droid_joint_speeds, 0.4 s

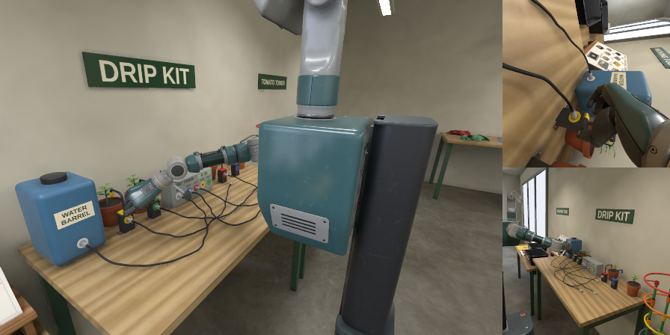R joints 71 33 -86 84 75 -28 -58, 666 12 88, 67 4 -74, -7 100 -1, 11, tips 18 28 106, 18 66 108, 6 43 74, -10 40 66, -22 39 59. Torso joints 742. Base. Camera -75 457 513, 48 -82 -31, -86 -51 2

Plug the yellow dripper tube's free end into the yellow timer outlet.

[-0.11, 0.10, 0.11, 0.39, -0.96, -0.21, 1.01, 0.96, 0.000, 0.011, -0.005, 0.001, -0.009, -0.004, 0.000, 0.000, 0.000, 0.000, 0.000, -0.003, 0.000, 0.000, 0.000, 0.000, 0.000, 0.000, 0.000]
